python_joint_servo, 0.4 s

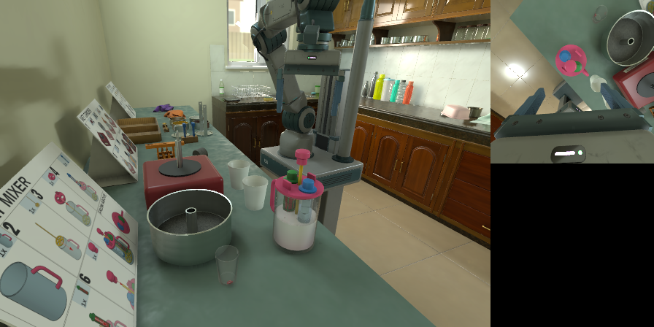R joints -9 34 72 76 -33 92 26, 375 406 344, 1 0 -100, 77 -64 1, 110. Torso joints 505. Base. Camera 769 861 447, -43 -82 -38, -89 46 1
arm.servo_j([-0.163, 0.598, 1.261, 1.322, -0.572, 1.608, 0.460])
arm.gripper.move(0.110)
torso.move(0.505)
base.move(0.000, 0.000, 0.000)

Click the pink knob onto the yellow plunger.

arm.servo_j([-0.150, 0.574, 1.274, 1.302, -0.549, 1.643, 0.448])
